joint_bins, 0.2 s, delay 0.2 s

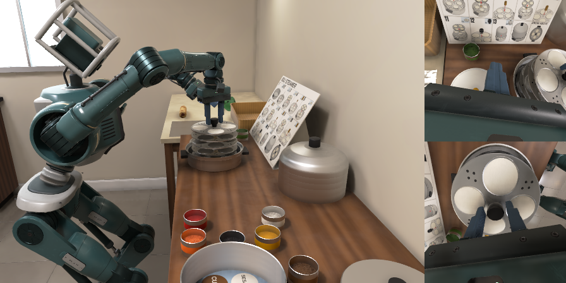R joints 128 0 -119 66 -44 84 119, 488 25 982, 0 0 -100, -90 -43 0, 39. L joints 109 65 -89 126 -111 68 53, 499 213 998, 75 -18 -64, -23 -97 0, 0. Torso joints 248. Base. Camera 423 -1134 1315, 4 94 -34, 100 -5 -2

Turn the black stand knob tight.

121 130 139 127 117 134 47 93 128 128 128 128 128 128 128 0 128 128 128 128
